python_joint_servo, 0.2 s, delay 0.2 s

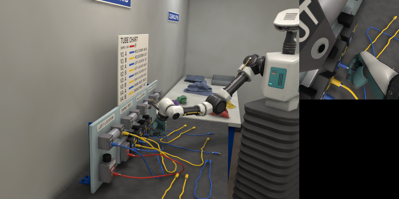R joints 40 13 53 -10 -86 148, 585 -432 895, 61 -4 -79, -69 -53 -50, 0, tips 16 43 106, 18 58 108, 7 45 63, -10 43 56, -22 42 51. Torso joints 425. Base. Camera 1482 668 1510, -61 -75 -26, -78 62 3
arm.servo_j([0.694, 0.222, 0.931, -0.171, -1.509, 2.584])
arm.gripper.move(0.000)
arm.move_thumb(0.016, 0.043, 0.106)
arm.move_index(0.018, 0.058, 0.108)
arm.move_middle(0.007, 0.045, 0.063)
arm.move_ring(-0.010, 0.043, 0.056)
arm.move_little(-0.022, 0.042, 0.051)
torso.move(0.425)
base.move(0.000, 0.000, 0.000)

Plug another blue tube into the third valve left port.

arm.servo_j([0.669, 0.220, 0.984, -0.172, -1.539, 2.583])
arm.move_thumb(0.022, 0.066, 0.088)
arm.move_index(0.023, 0.035, 0.091)
arm.move_ring(-0.011, 0.042, 0.056)
arm.move_little(-0.021, 0.042, 0.051)
